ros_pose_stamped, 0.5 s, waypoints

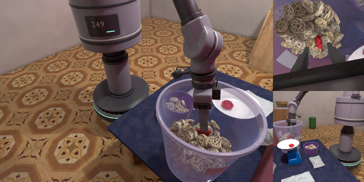R 550 368 210, 17 16 -97, -92 37 -10, 49. Camera 899 174 654, -76 -5 -65, -1 100 -7
pose: {position: {x: 0.5502, y: 0.3676, z: 0.2096}, orientation: {x: -0.560, y: 0.820, z: 0.018, w: 0.119}}
gripper: {position: 0.0486}

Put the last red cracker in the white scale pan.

pose: {position: {x: 0.5538, y: 0.3691, z: 0.1785}, orientation: {x: -0.568, y: 0.814, z: 0.004, w: 0.123}}
gripper: {position: 0.0245}
